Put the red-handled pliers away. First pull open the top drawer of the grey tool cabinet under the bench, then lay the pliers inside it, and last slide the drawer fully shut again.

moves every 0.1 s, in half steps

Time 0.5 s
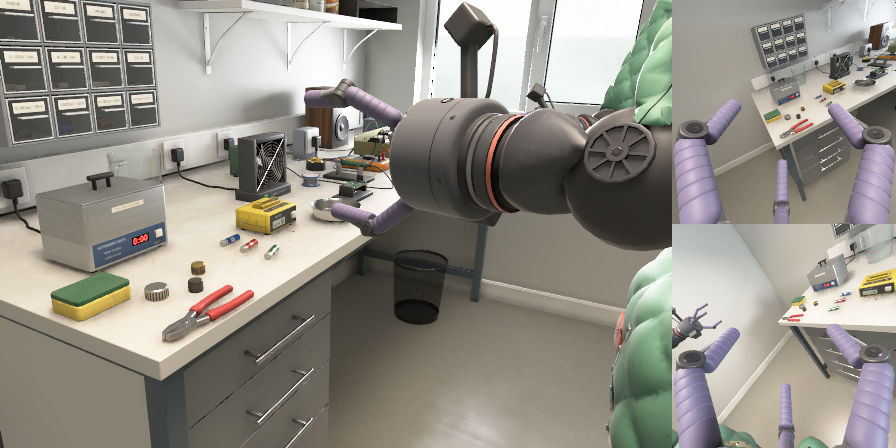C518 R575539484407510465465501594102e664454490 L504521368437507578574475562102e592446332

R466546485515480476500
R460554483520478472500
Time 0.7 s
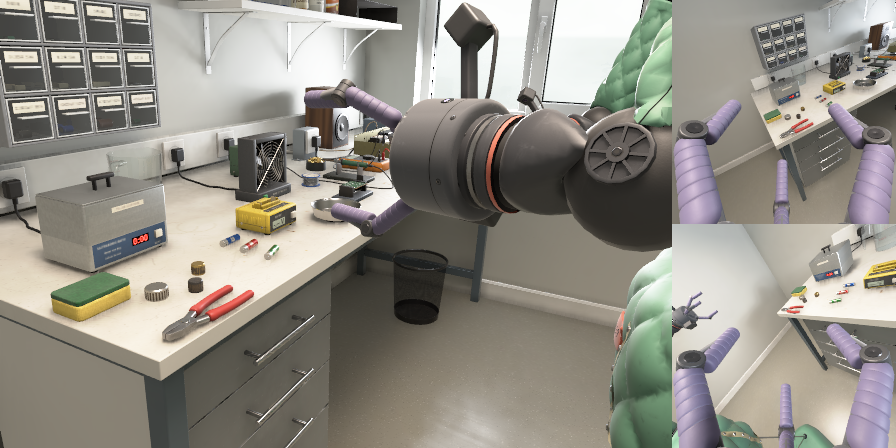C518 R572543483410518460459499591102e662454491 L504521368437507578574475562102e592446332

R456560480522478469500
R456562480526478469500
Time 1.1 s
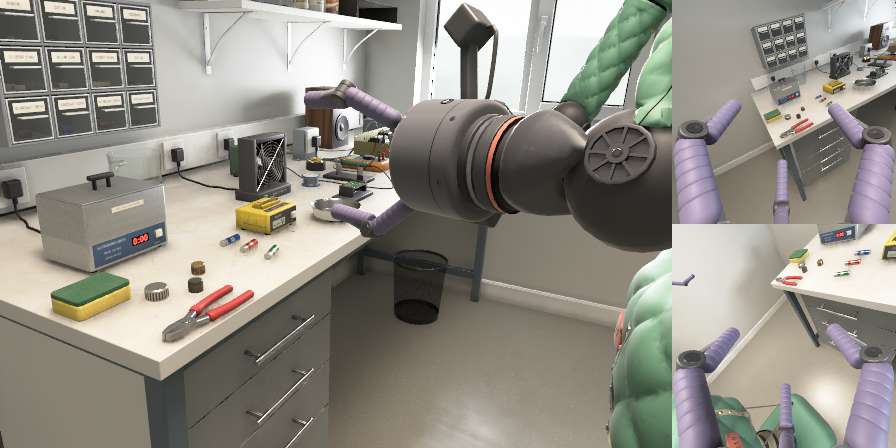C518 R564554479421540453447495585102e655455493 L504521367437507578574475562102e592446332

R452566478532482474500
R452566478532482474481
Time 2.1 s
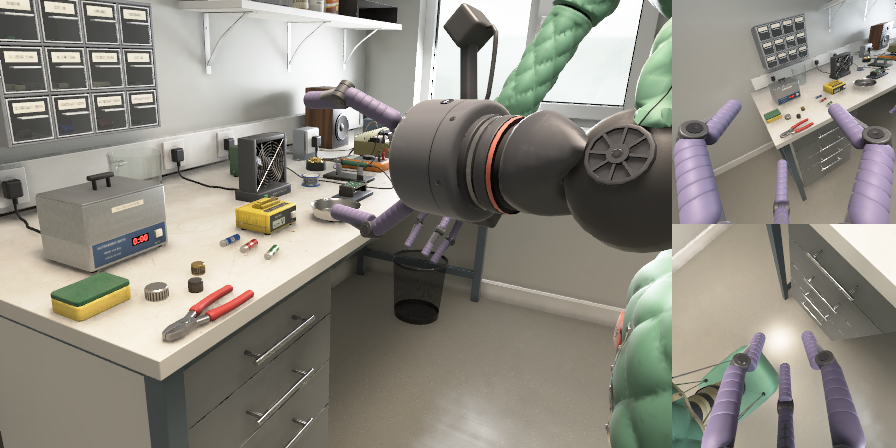C518 R542584471449581471427476564050e622464490 L504521367437507578574475562102e592446332

R442572482545496496500
R440572482544496500500
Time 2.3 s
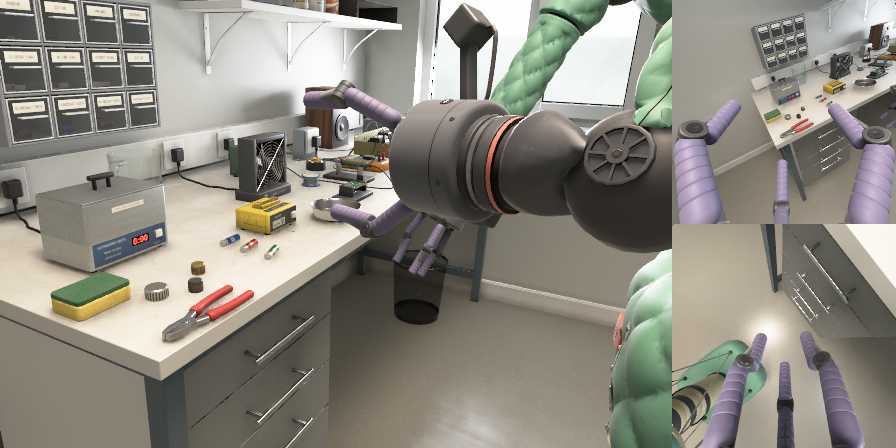C518 R536592468451586483424468557046e615468486 L503521367437507578574475562102e592446332

R440570484546498504500
R439570486545498508500
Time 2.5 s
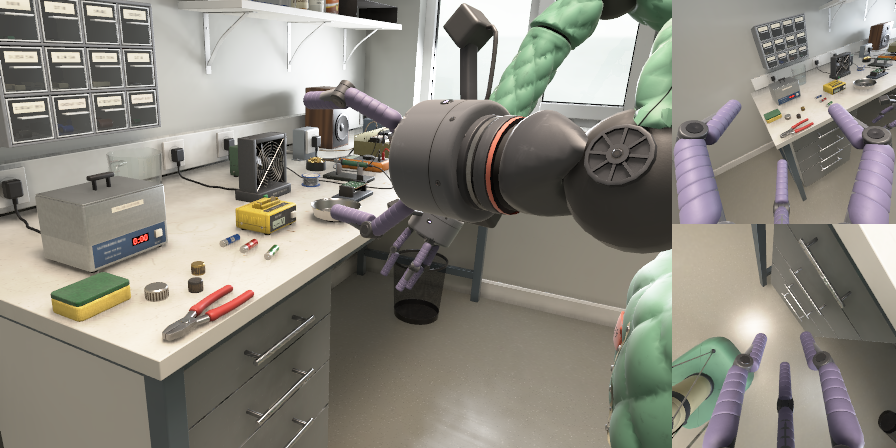C518 R530599467451587494424461552046e611475480 L504521367437507578574475562102e592446332

R437568490545500514500
R437568492542502518500
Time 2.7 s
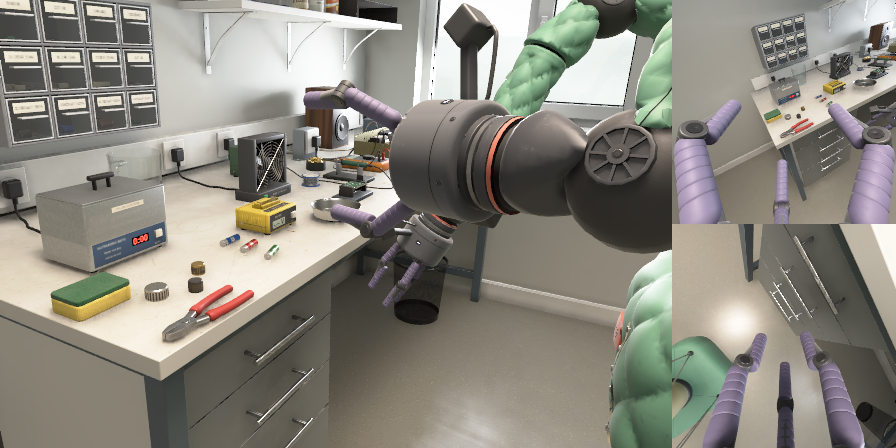C518 R525605466449586506425452545046e607483475 L504521367437507578574475562102e592446332

R436564494539504523500
R438562496537504527500
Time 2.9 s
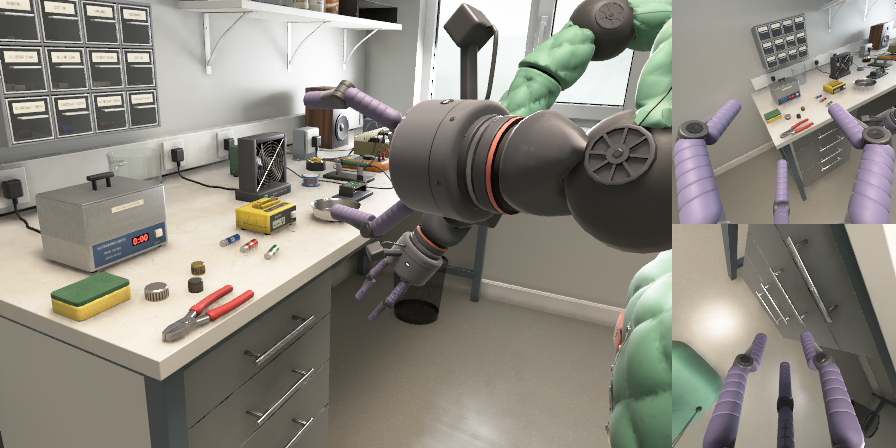C518 R519611465444581516428443540046e604492469 L504521367437507578574475562102e592446332

R439556500534506531500
R443552503532508534500
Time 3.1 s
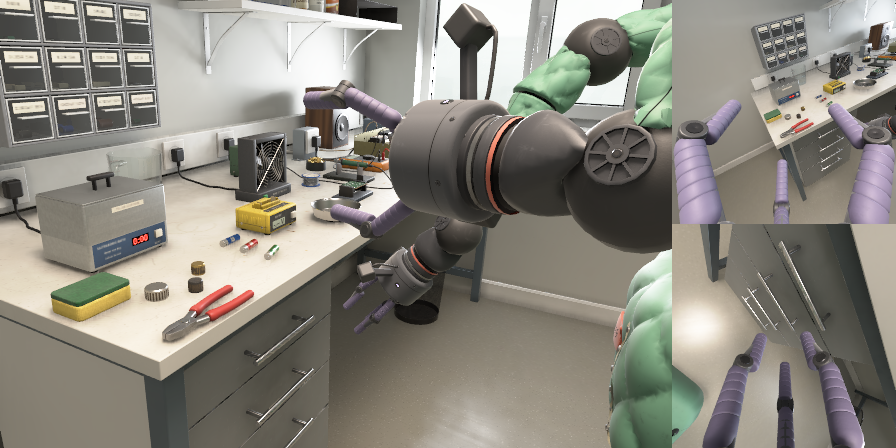C518 R513616465438574525434433534046e602501465 L504521367437507578574475562102e593446332

R449546505528510536500
R455538506524510535500
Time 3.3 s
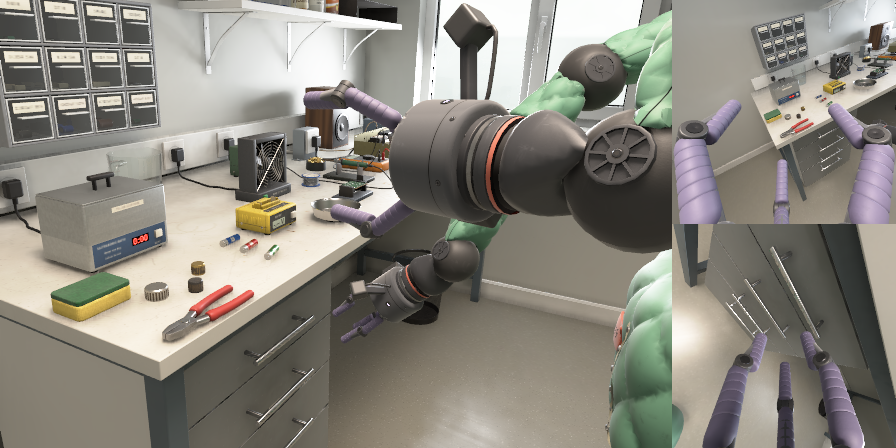C518 R508620465432565533442424529046e599510461 L504521367437507578574475562102e593446332

R465528506518508531500
R475520505513506524500
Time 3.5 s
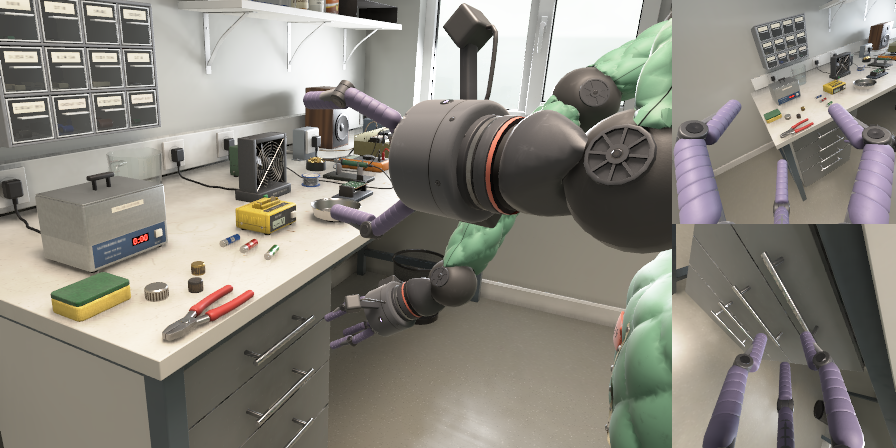C518 R504623466427556539450417526046e597518458 L503521367437507578574475562102e593446332

R487512504508504515500
hold
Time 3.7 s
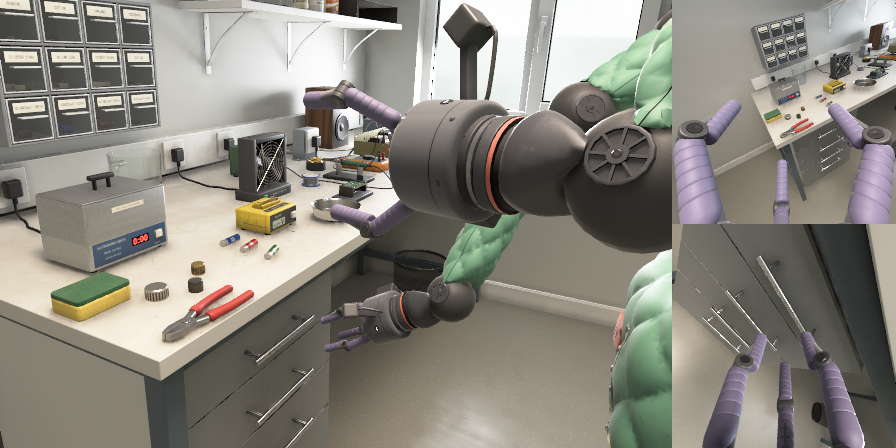C518 R503625466425551541455414524046e597523457 L503521367437507578574475562102e593446332

hold
hold
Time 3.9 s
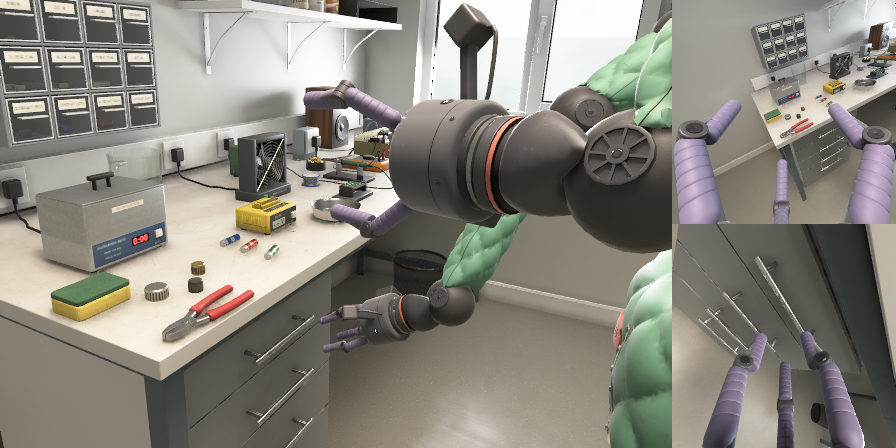C518 R502625466424550542456413524046e597523457 L504521367437507578574475562102e593446332

hold
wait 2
R506494503
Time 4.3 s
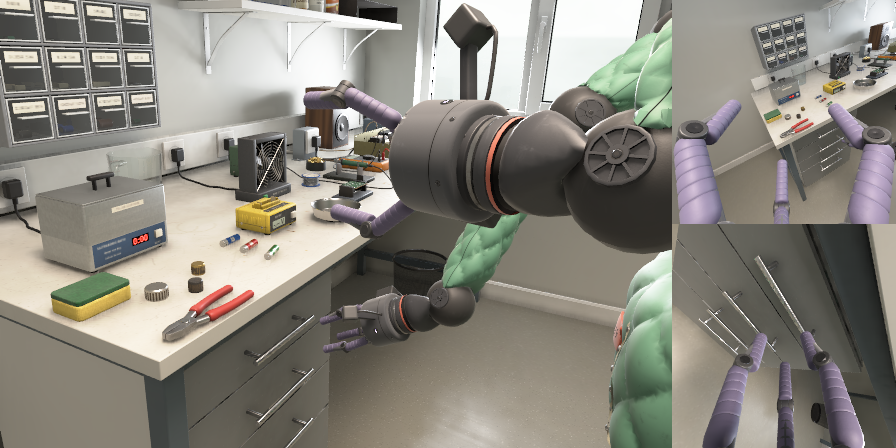C518 R502625466424550542456413524046e597523457 L504521367437507578574475562102e593446332

hold
hold
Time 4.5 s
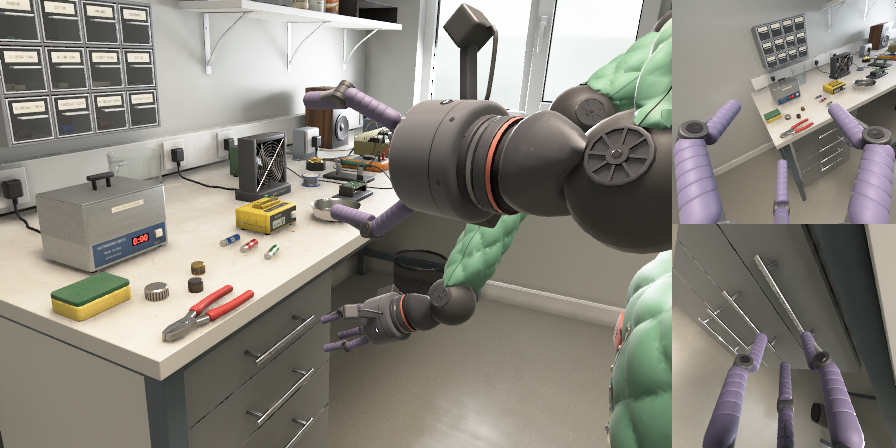C518 R503625466424550542456413524046e597523457 L504521367437507578574475562102e593446332

hold
hold
R487502506
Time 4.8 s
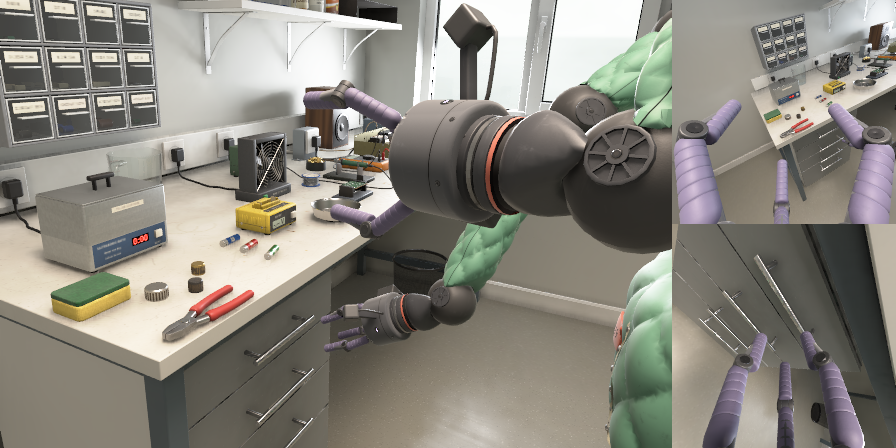C518 R503625466424550542456413524046e597523457 L504521367437507578574475562102e592446332

R470510514500500500497
R446518525
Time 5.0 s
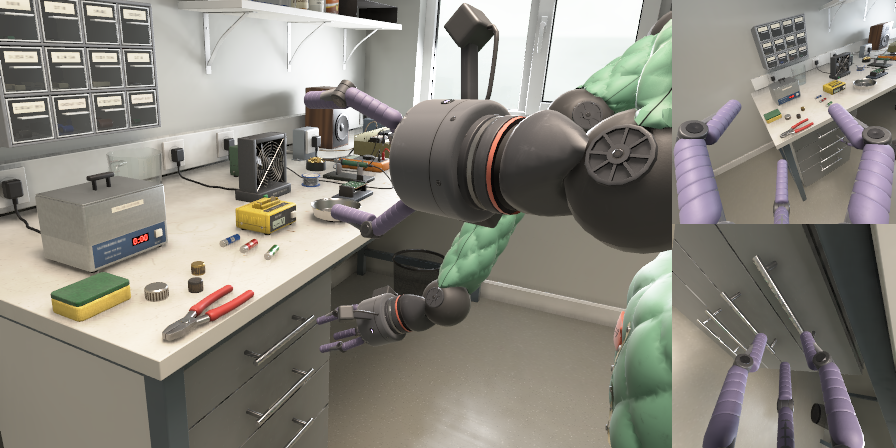C518 R500626467424550542456413524046e596524457 L504521367437507578574475562102e593446332

R431524531498500502495
R425526535
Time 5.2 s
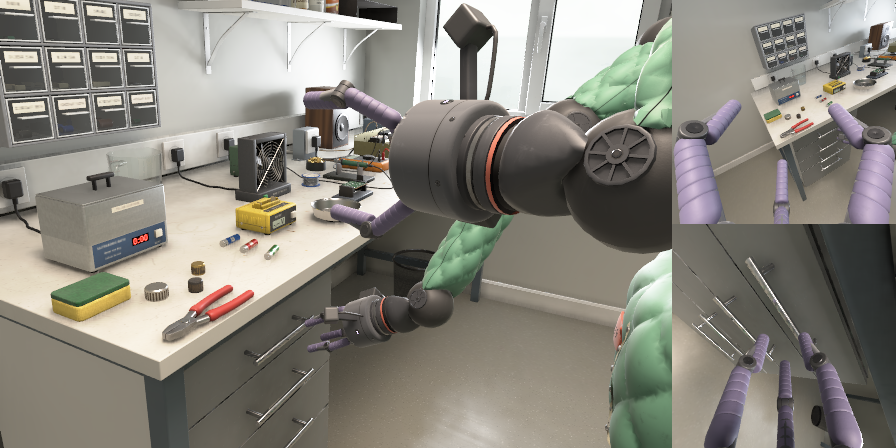C518 R493629470424550542456413524041e593528458 L503521367437507578574475562102e593446332

R427526535
R440524531500498500500
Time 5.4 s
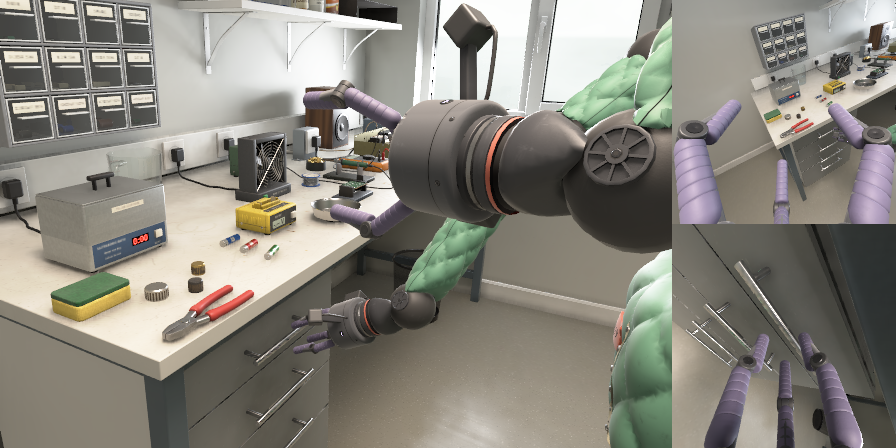C518 R487631473424550542457413525041e590533458 L503521367437507578574475562102e593446332

R452522526
R463520521
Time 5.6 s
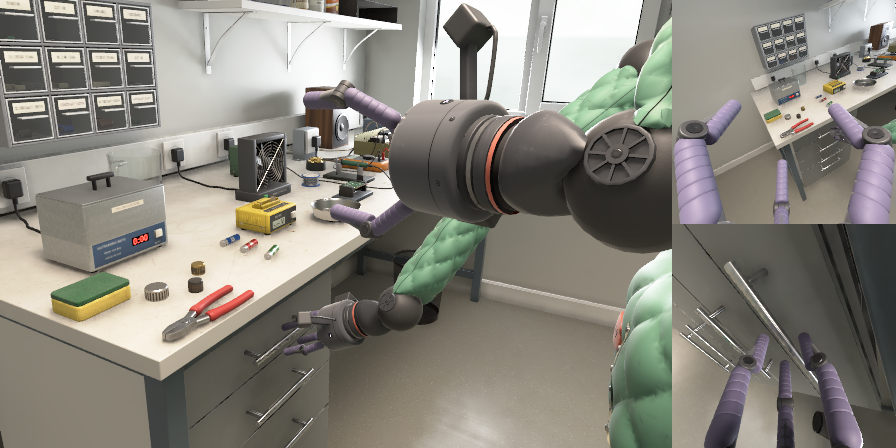C518 R483634475424550541456413524041e588537459 L503521367437507578574475562102e593446332

R469516518500500500497
R480510514
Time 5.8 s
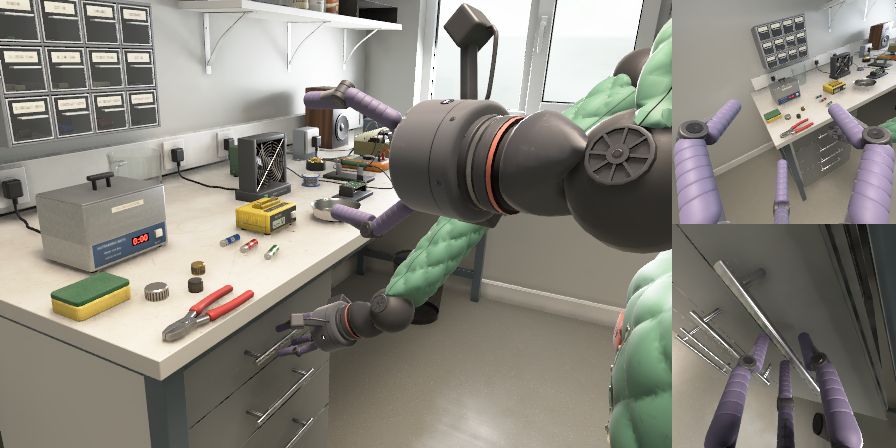C518 R480635477424550542456414524041e587541459 L504521367437507578574475562102e593446332

hold
hold
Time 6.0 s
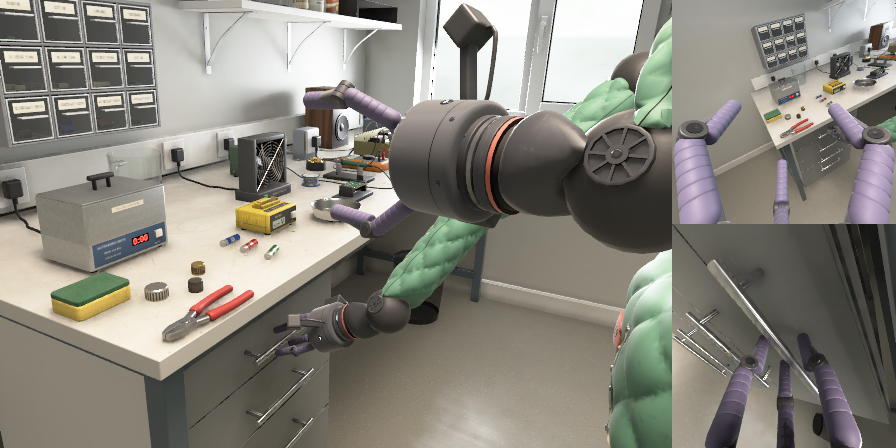C518 R479636477424550542456414524038e586542459 L503521367437507578574475562102e593446332

R502496500500500502462
hold
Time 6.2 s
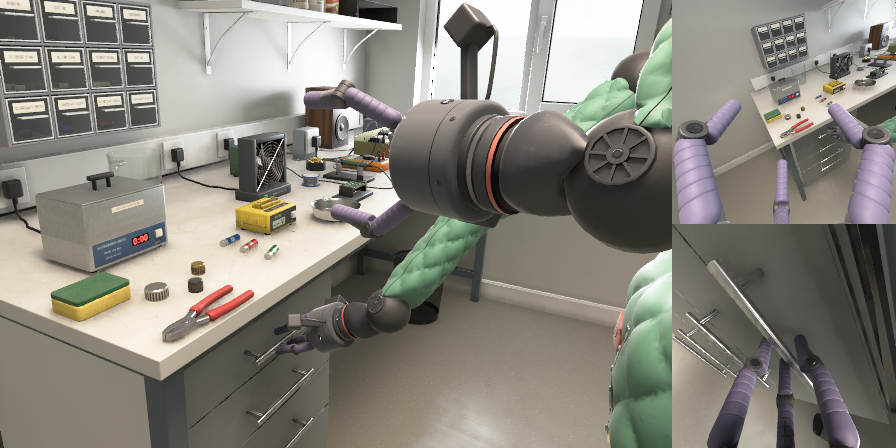C518 R479636477424550542456413524023e586542459 L504521367437507578574475562102e593446332

hold
R502496500500500500500
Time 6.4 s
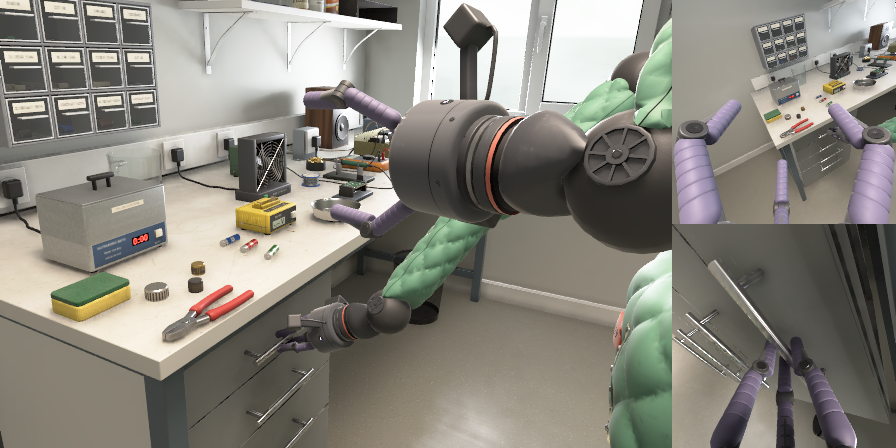C518 R479636477424550542456413524019e586542459 L504521367437507578574475562102e593446332

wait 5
R500494500
hold
hold
R513494494
R526494485
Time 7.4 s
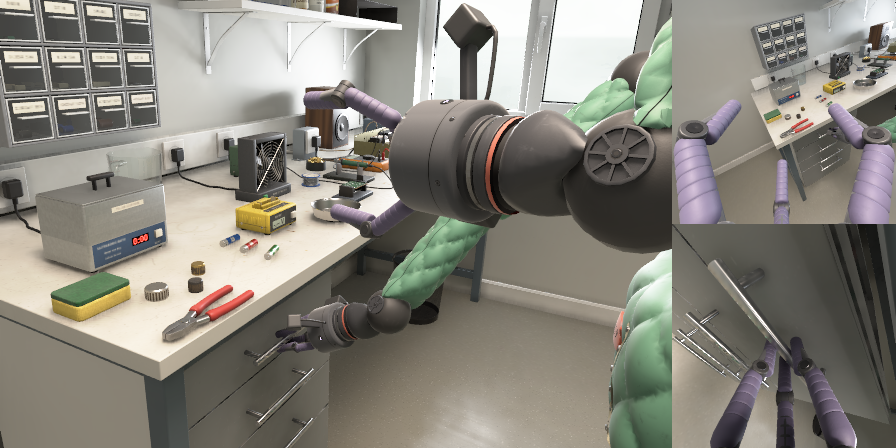C518 R479636477424550542456413524019e586542459 L503521367437507578574475562102e593446332

R548494474
R567494462
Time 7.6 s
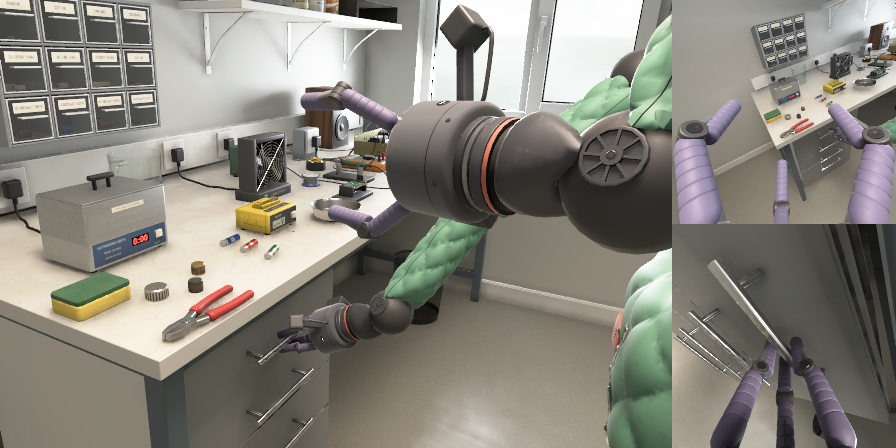C518 R481636476424550542456413524019e587541459 L503522368437507578574475562102e593446332

R591494449
R602494443e539466483
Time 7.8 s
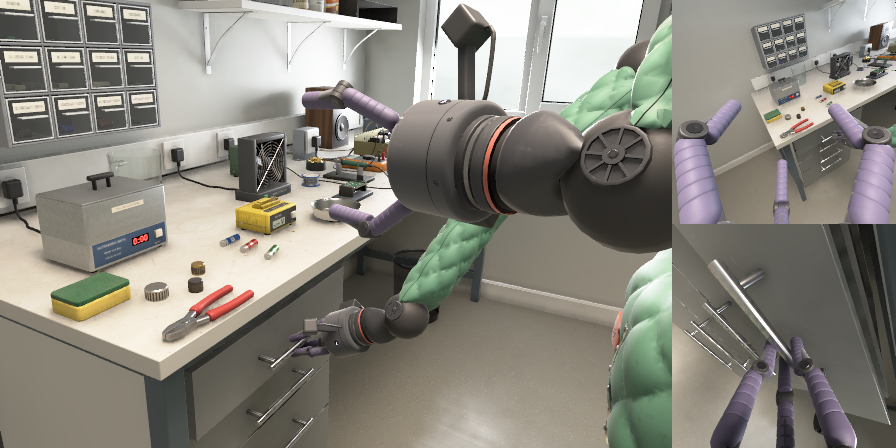C518 R488636472424550541456413524019e590537458 L503521367437507578574475562102e593446332

R604494443e541466481
R604494441e539470477
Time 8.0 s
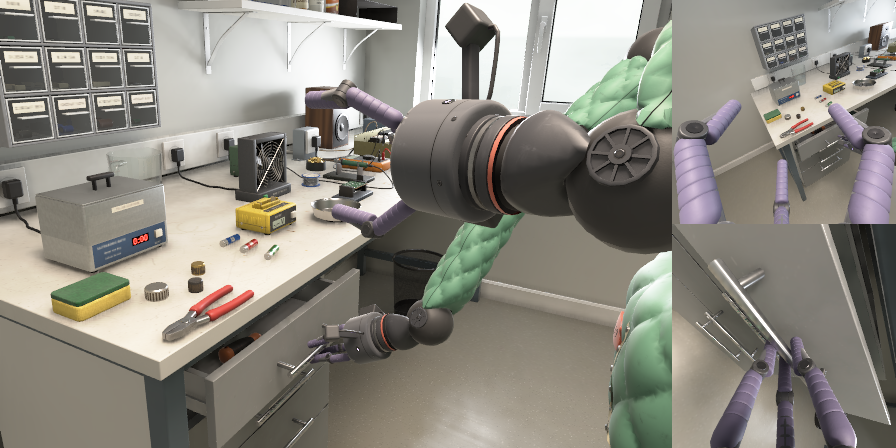C518 R495636468424550541456413524019e593534457 L504521367437507578574475562102e593446332

R604494441
R607494439e523468477
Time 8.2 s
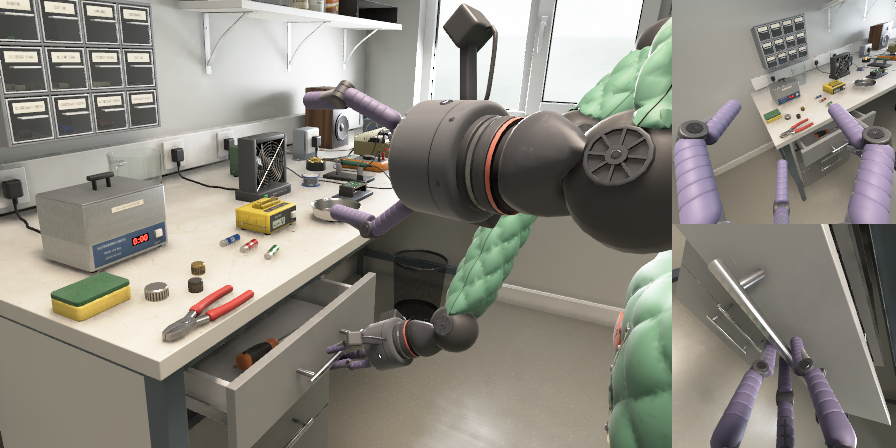C518 R506636462424550541456413524019e597531455 L503521367438507578574475562102e593446332

R607494439e513470475
R607494439e501470474 L504496501
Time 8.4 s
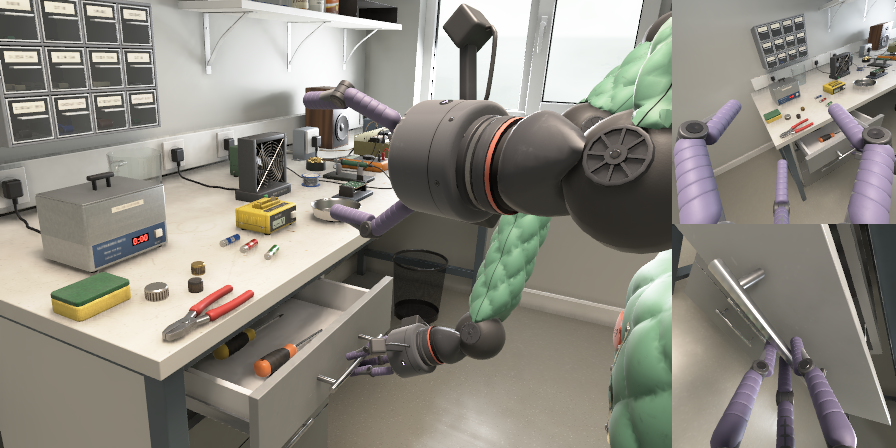C518 R516636457424550541456413524019e599528453 L503521367438507578574475562102e592446332

R607496439e494472471
R605496439e492476465
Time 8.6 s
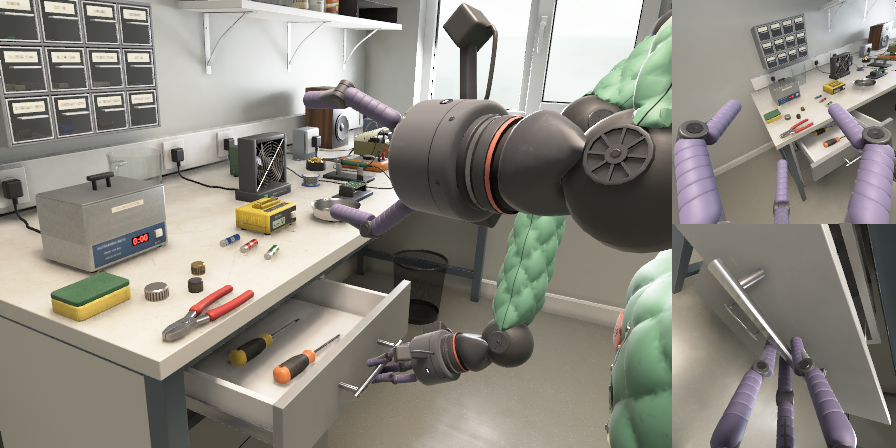C518 R525636452424550541456414524019e599526451 L503521367437507578574475562102e592446332

R602496443e495480459 Le498502500
R594496446e496484455
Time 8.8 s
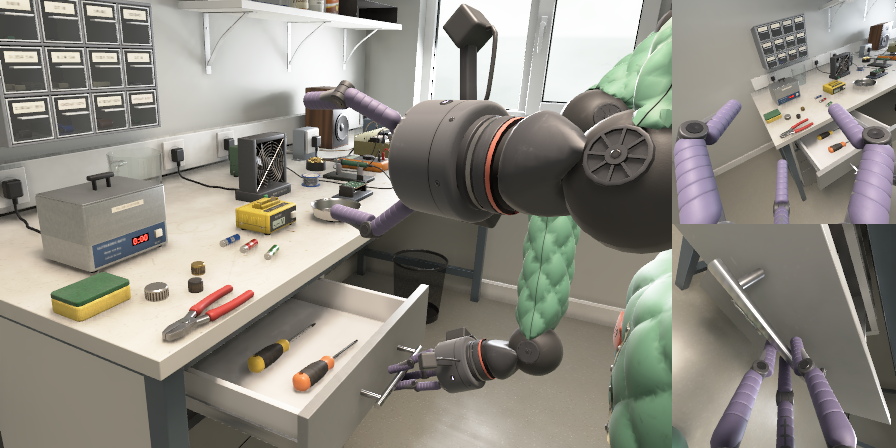C518 R534636448424550541456414524019e598524448 L504521367437507578574475562102e593446332

R574496457e495488461
R555496467
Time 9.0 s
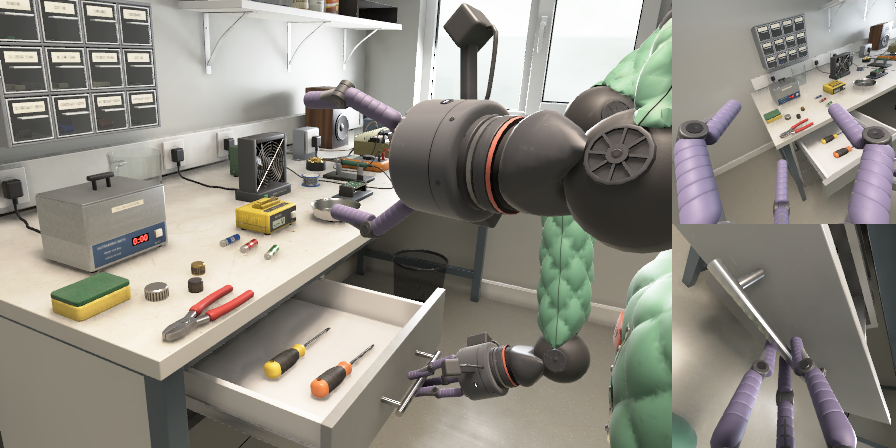C518 R541636444424550541456414525019e598522445 L504521367437507578574475562102e593447332

R531496482
hold
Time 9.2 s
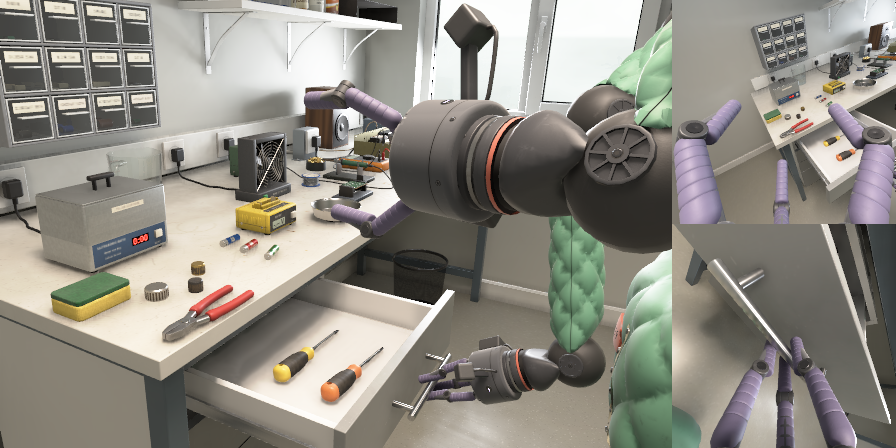C518 R544636442424550541456414524019e598522443 L504521367437507578574475562102e593447332

hold
R502496496
hold
L502498502
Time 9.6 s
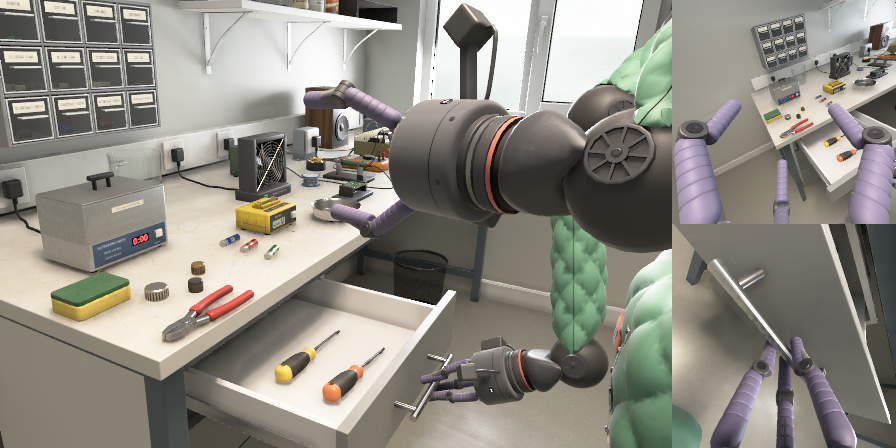C518 R545636442424550542456414524019e598522443 L504521367437507578574475562102e593447332

L496504512498500498500
L488512527495500493497
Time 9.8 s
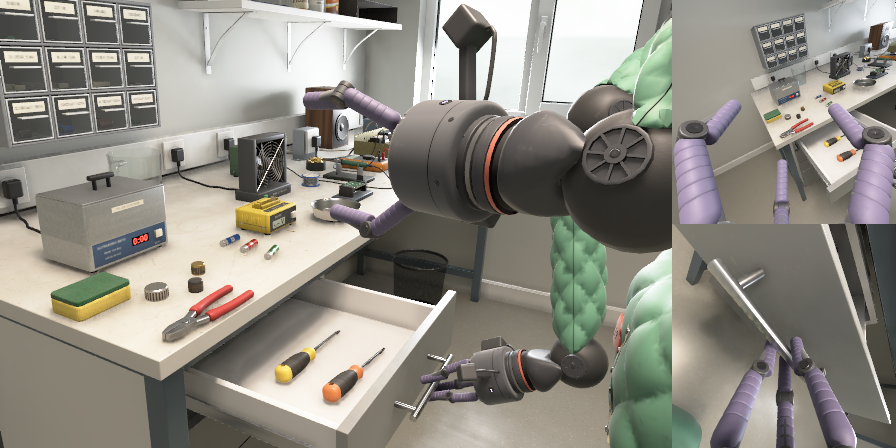C518 R545636442424550542456414524019e598522443 L503522368437507578574475562102e593447332

L475524549490498485500
L465536570485498478494
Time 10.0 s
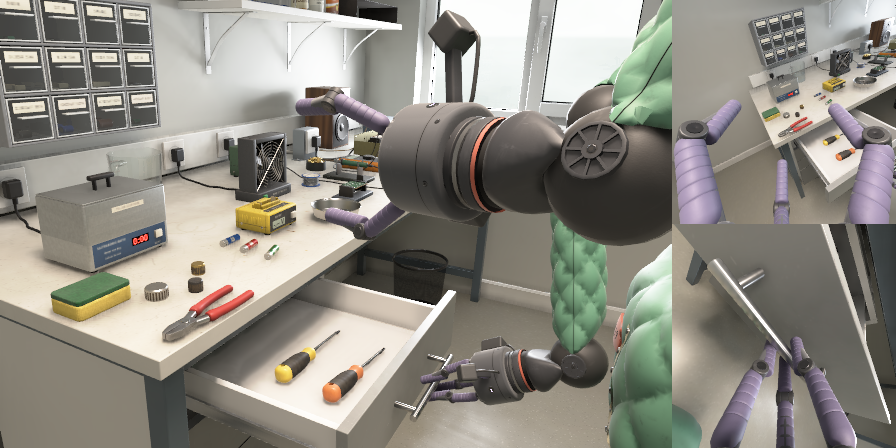C518 R545636442424550542456414524019e598522443 L501524371438511577573474563100e592447333

L454546587479496473500
L449552594477496473500
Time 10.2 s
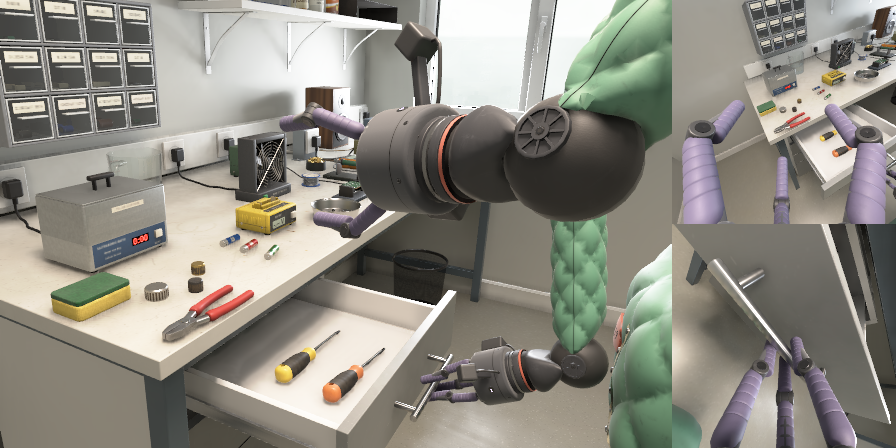C518 R545636442424550542456414524019e598522443 L497528378438520576571472565096e590447334

L447556598474494470500
L447558600474492470495
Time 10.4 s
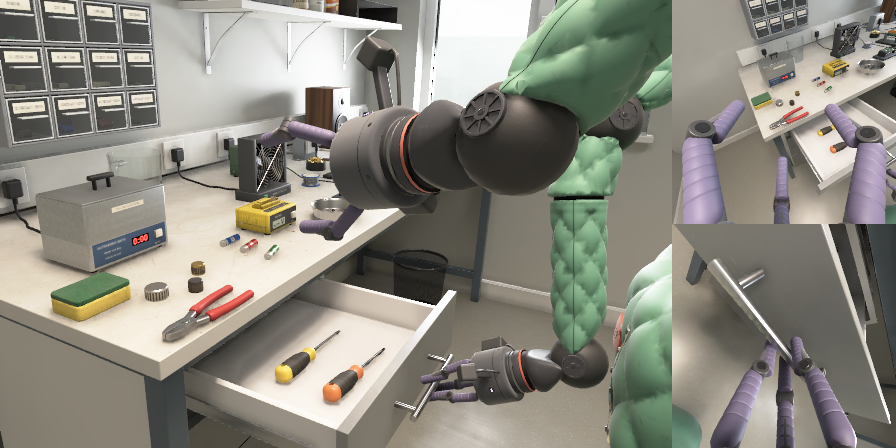C518 R545636442424550542456414524019e598522442 L492533387440531574568470568096e587448335

L445556600469488472500
L447556598469486472500
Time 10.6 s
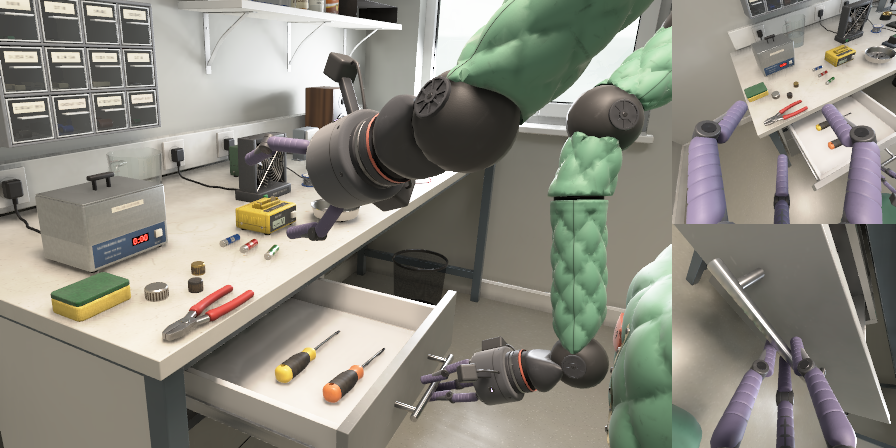C518 R545636442424550542456414524019e598522442 L487538395441542569563470572091e582449337

L448556592467482474500
L451554586467480476496
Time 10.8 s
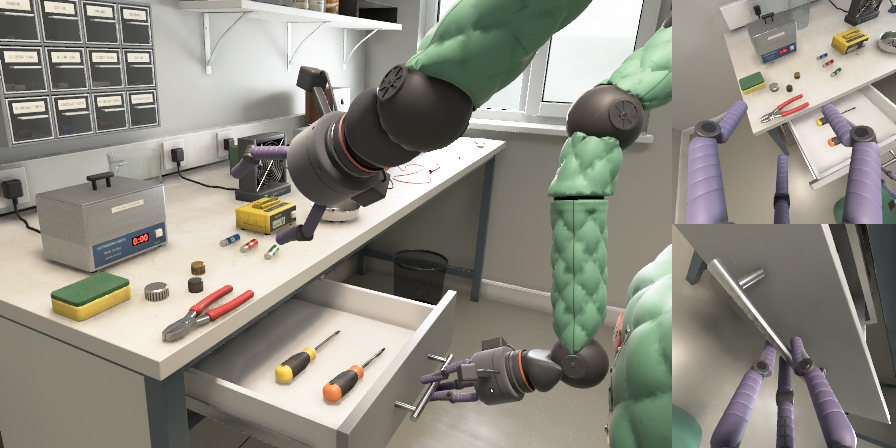C518 R545636442424550542456414524019e598522442 L482543403442553562557472577091e577450341

L451550580467478478500
L456546575469476478500
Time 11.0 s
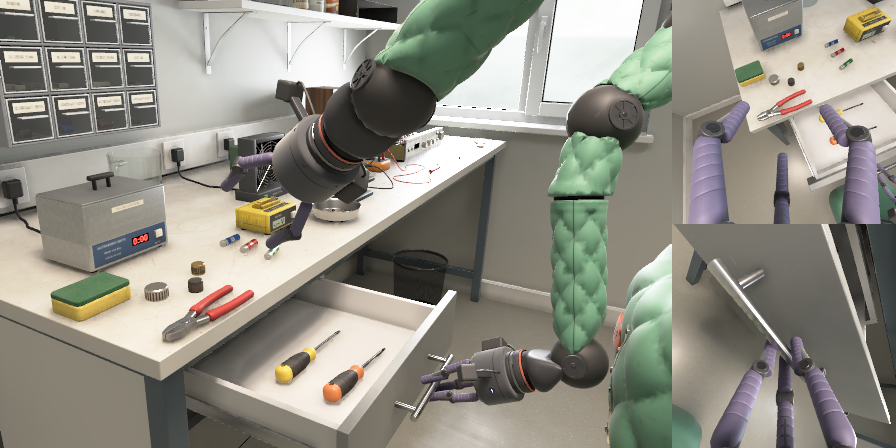C518 R545636442424550542456414524019e598522442 L478548410443563553551477583087e571452346

L459542567470472480500
L462540560470472482500e451542580
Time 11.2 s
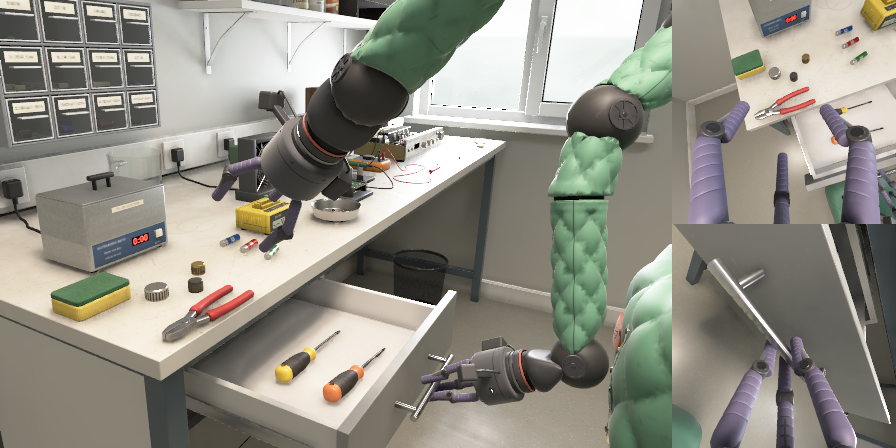C518 R545636442424550542456414524019e598522442 L474553416444571543543481588087e566454353

L465536552470470484500e455546583
L468534546470468486500
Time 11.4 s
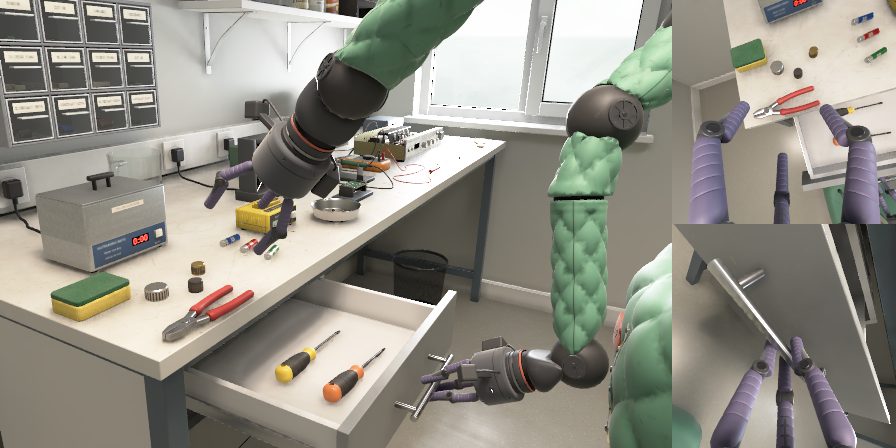C518 R545636442424550542456414524019e598522442 L470556421444577531534487593087e562458359

L471532541472466486500
L473530535473466488500
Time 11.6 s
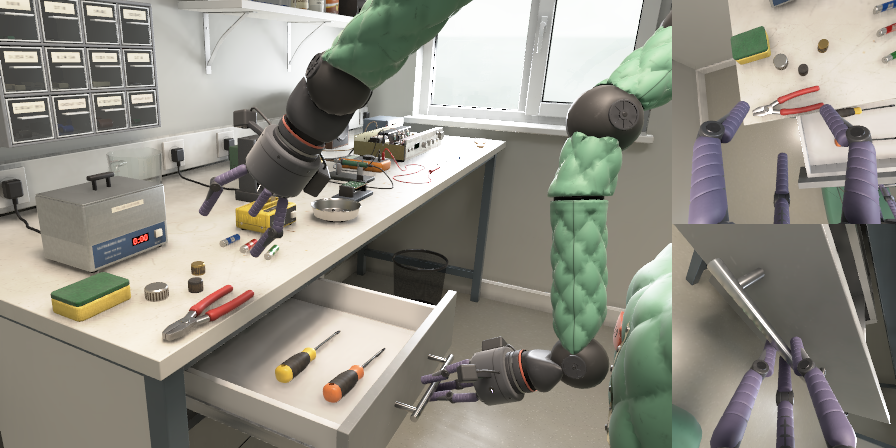C518 R545636442424550542456414524019e598522442 L468560424445582519525494597087e558462366

L476524529475464491500
L479524523477464491500
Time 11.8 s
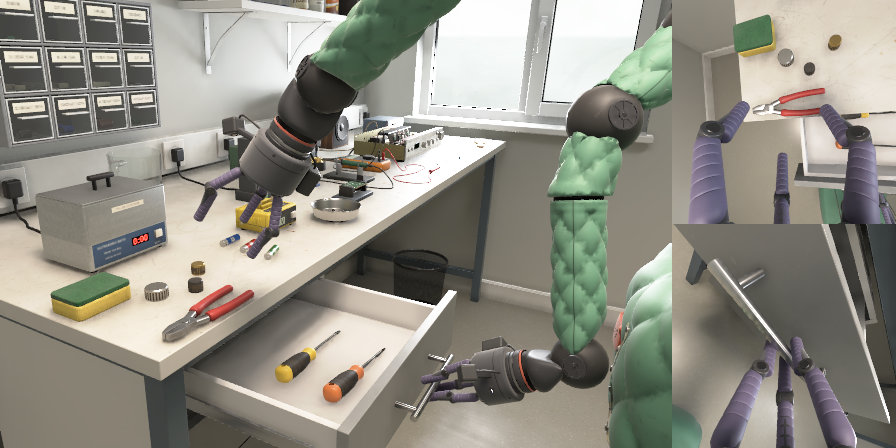C518 R545636442424550542456414524019e598522442 L465562427447585507514501599087e555465373

L481522520477462491500
L484520514479462491500
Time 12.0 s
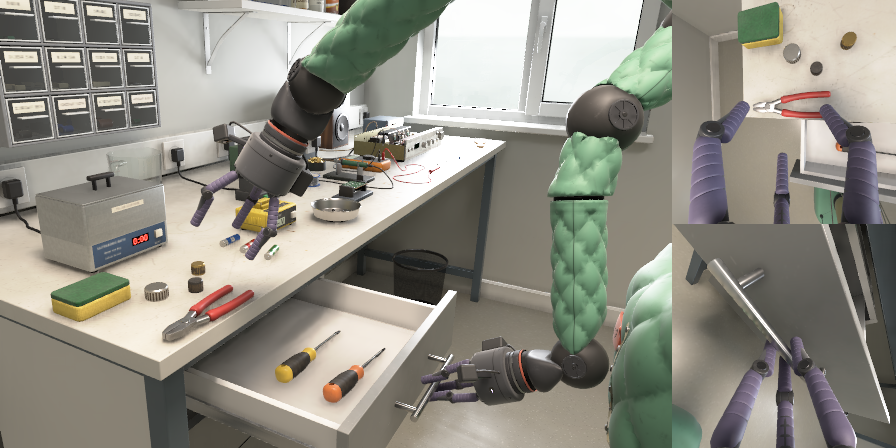C518 R545636442424550542456414524019e598522442 L463564429450586496504507600087e551469380

L487518510479460493500
L489516507481460493500
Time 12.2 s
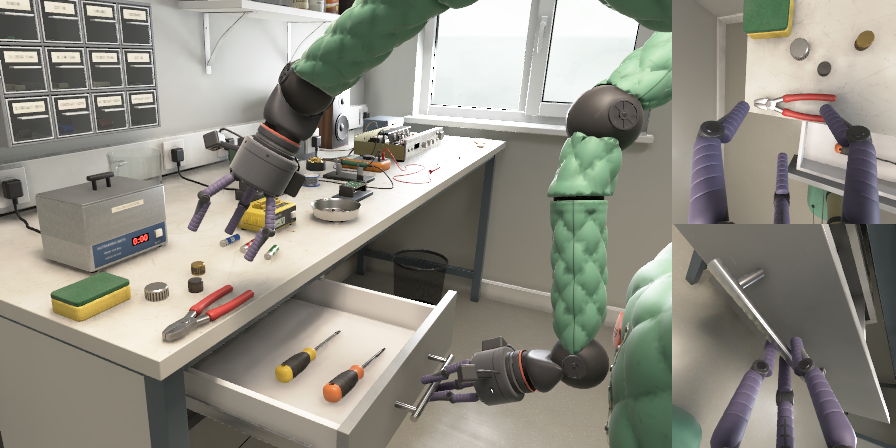C518 R545636442424550542456414524019e598522442 L462566430452587487495512599087e548474386

L492514503483462494500
L492512499485466494500
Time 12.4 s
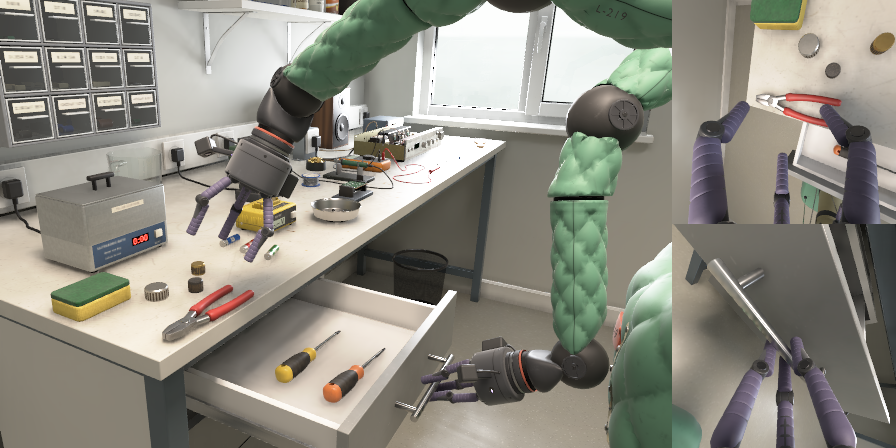C518 R545636442424550542456413524019e598522442 L461568430457587474481519596087e546479391

L496510499488474496500
L498506498490480497500
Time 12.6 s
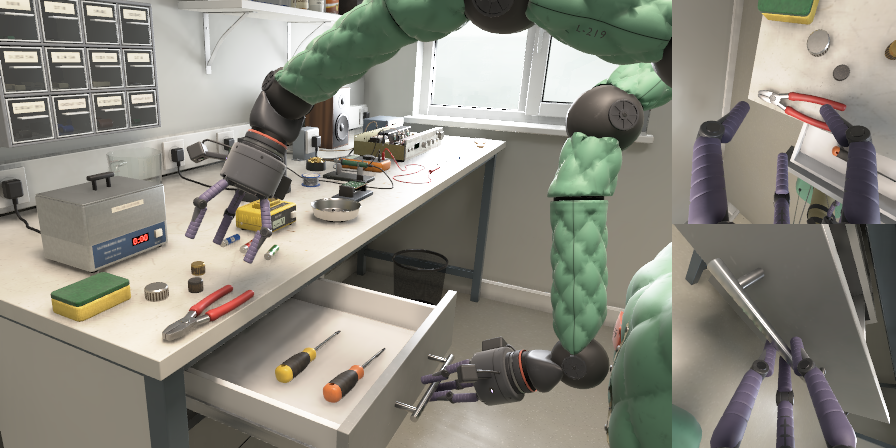C518 R545636442424550542456413524019e598522442 L460569430462586467473523593087e544484395

L500502498494488499500
hold
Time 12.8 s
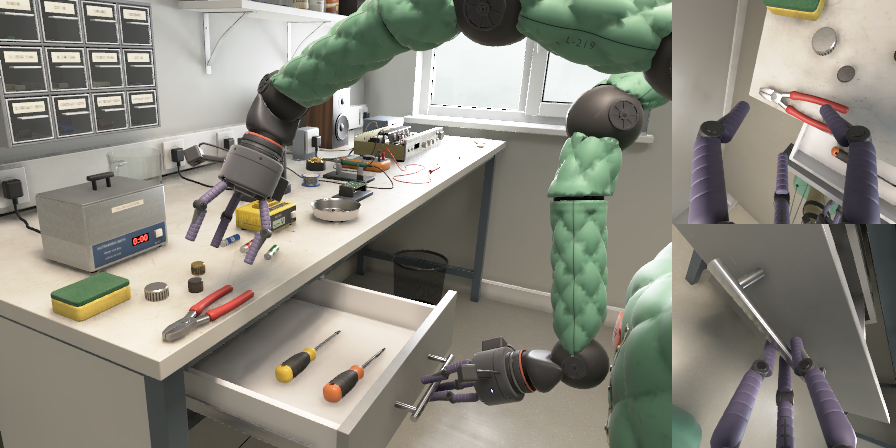C518 R545636442424550542456413524019e598522442 L460570430464586464469526591087e543486397

hold
hold
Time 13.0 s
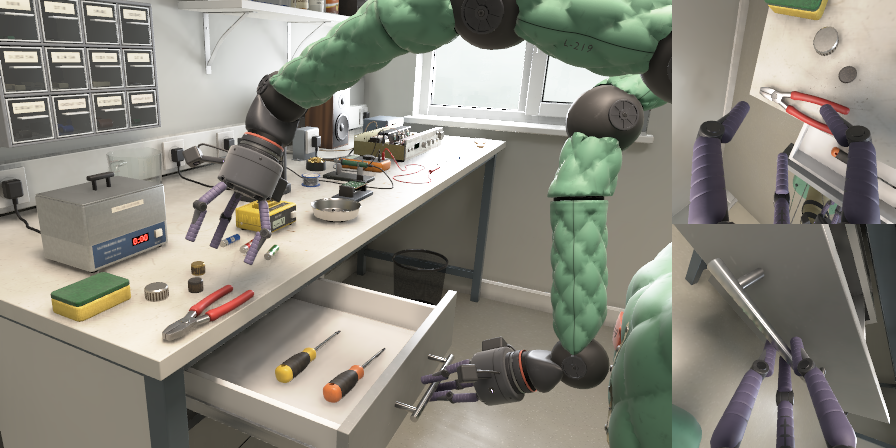C518 R545636442424550542456413524019e598522442 L460570430464586463468526591087e543487397

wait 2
L502494500
L504492499
hold
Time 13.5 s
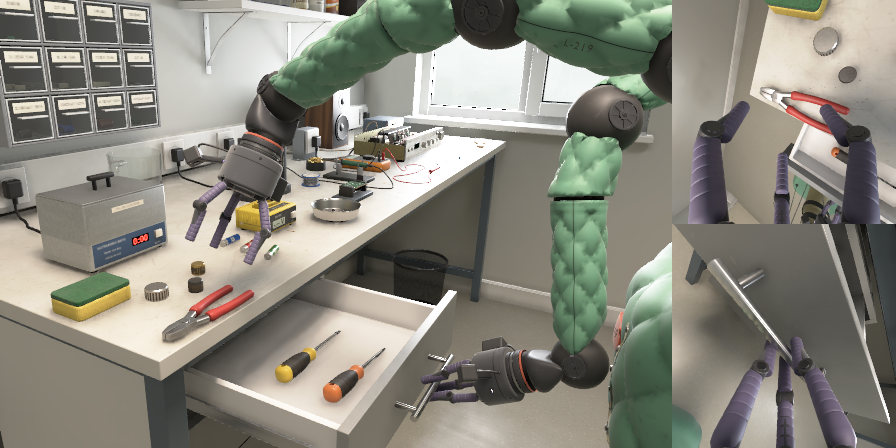C518 R545636442424550542456413524019e598522442 L460570430464586463468526591087e543487397

hold
L502496500
